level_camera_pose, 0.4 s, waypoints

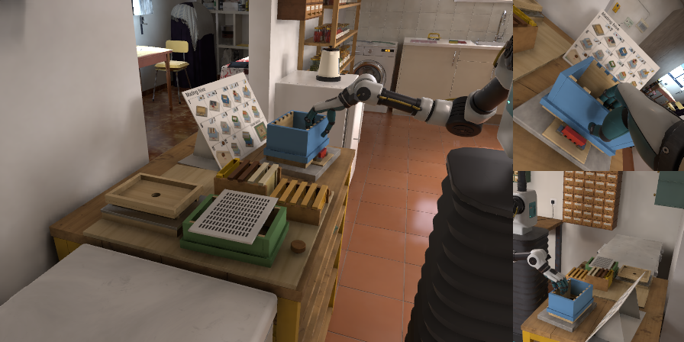R 220 446 1307, -20 98 6, -92 -21 33, 32, tips 15 23 124, 21 70 125, 4 70 125, -13 71 122, -27 73 110. Base. Camera 572, 1 42 91, 100 -1 0
R555611577480598506408479533032t500500500i500500500m500500500r500500500l500500500 B500500500

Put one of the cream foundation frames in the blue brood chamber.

R555599577480598506408479533032t500499500
